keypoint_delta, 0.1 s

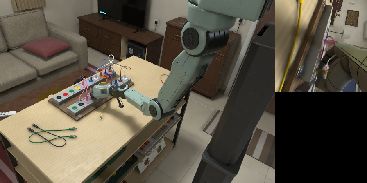R -187 870 1190, -28 46 84, -95 -4 -30, 0, tips 23 43 129, 27 67 133, 8 54 75, -14 52 67. Base. Camera 931, 5 58 81, 100 -9 0

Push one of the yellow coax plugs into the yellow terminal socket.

R501492499504500502496499499t500505497i499492495m500500500r500500500 B500500500
